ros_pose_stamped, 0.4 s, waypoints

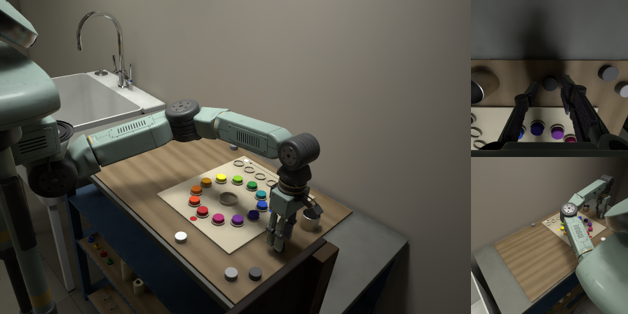R 578 -482 51, 0 0 -100, -100 0 0, 42. Base. Camera -28 -850 678, 64 58 -51, 71 -70 9
pose: {position: {x: 0.5775, y: -0.4821, z: 0.0506}, orientation: {x: 0.707, y: -0.707, z: 0.000, w: 0.002}}
gripper: {position: 0.0423}
base: {forward: 0.0000, left: 0.0000, turn_left: 0.000}

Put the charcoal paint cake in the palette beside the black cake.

pose: {position: {x: 0.5775, y: -0.4821, z: 0.0346}, orientation: {x: 0.707, y: -0.707, z: 0.000, w: 0.002}}
gripper: {position: 0.0224}
base: {forward: 0.0001, left: -0.0004, turn_left: 0.000}
